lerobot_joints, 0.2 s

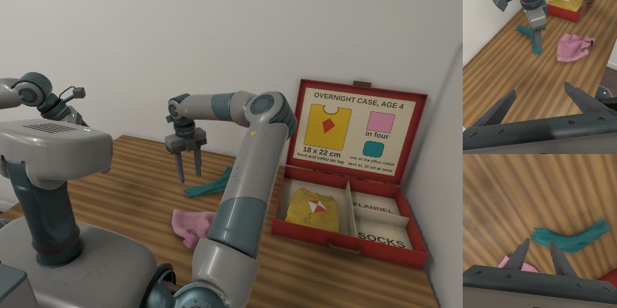R joints 125 8 -115 87 -58 78 19, 602 8 80, 5 -7 -100, 75 -66 9, 54. L joints 146 66 -110 131 120 -69 13, 446 226 190, 32 -42 -85, -79 -62 1, 128. Torso joints 457. Base. Camera -207 -337 651, 85 21 -48, 27 -96 6
{"right_j1.pos": 125.0, "right_j2.pos": 7.7, "right_j3.pos": -115.5, "right_j4.pos": 87.2, "right_j5.pos": -57.7, "right_j6.pos": 77.8, "right_j7.pos": 19.0, "right_grip.pos": 42, "left_j1.pos": 145.6, "left_j2.pos": 65.7, "left_j3.pos": -109.7, "left_j4.pos": 130.9, "left_j5.pos": 120.3, "left_j6.pos": -68.5, "left_j7.pos": 13.4, "left_grip.pos": 100, "t1.pos": 457.2, "forward.pos": 0.0, "left.pos": 0.0, "turn_left.pos": 0.0}

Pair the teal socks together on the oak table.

{"right_j1.pos": 125.3, "right_j2.pos": 6.9, "right_j3.pos": -118.3, "right_j4.pos": 88.3, "right_j5.pos": -56.3, "right_j6.pos": 74.3, "right_j7.pos": 29.0, "right_grip.pos": 42, "left_j1.pos": 145.6, "left_j2.pos": 65.7, "left_j3.pos": -109.6, "left_j4.pos": 130.8, "left_j5.pos": 120.4, "left_j6.pos": -68.6, "left_j7.pos": 13.4, "left_grip.pos": 100, "t1.pos": 456.5, "forward.pos": 0.0, "left.pos": 0.0, "turn_left.pos": 0.0}
